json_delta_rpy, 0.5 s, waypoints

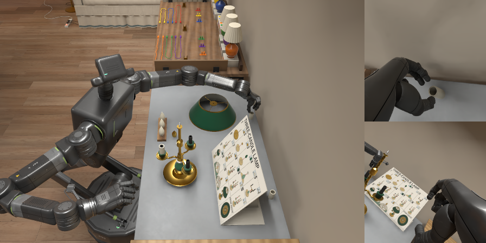R 369 -372 297, 47 52 -71, 48 52 70, 37, tips 15 11 113, 15 83 114, 6 44 74, -10 40 66, -21 39 59. L 680 510 70, 0 0 -100, -54 -84 0, 32, tips 15 -25 124, 24 -72 125, 6 -72 125, -10 -40 65, -21 -39 59. Base. Camera 732 -849 1197, -25 68 -69, 94 34 0

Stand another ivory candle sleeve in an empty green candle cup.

{"right": {"position": {"x": 0.2, "y": 0.2, "z": 0.0}, "thumb": {"thumb_x": -0.1, "thumb_y": -0.1, "thumb_z": 0.0}, "middle": {"middle_x": 0.0, "middle_y": 0.0, "middle_z": 0.1}, "ring": {"ring_x": -0.1, "ring_y": -0.2, "ring_z": -0.4}, "little": {"little_x": 0.6, "little_y": -0.3, "little_z": 0.1}}, "left": {"position": {"x": 1.8, "y": -1.1, "z": -30.9}, "rotation": {"roll": 0.5, "pitch": 0.0, "yaw": 0.0}, "grip": 0.36, "thumb": {"thumb_x": 0.0, "thumb_y": 3.0, "thumb_z": 1.0}, "index": {"index_x": 0.0, "index_y": 0.0, "index_z": 1.0}, "middle": {"middle_x": 0.0, "middle_y": 0.0, "middle_z": 1.0}, "ring": {"ring_x": 0.0, "ring_y": 0.0, "ring_z": 1.0}, "little": {"little_x": 0.0, "little_y": 0.0, "little_z": 1.0}}}
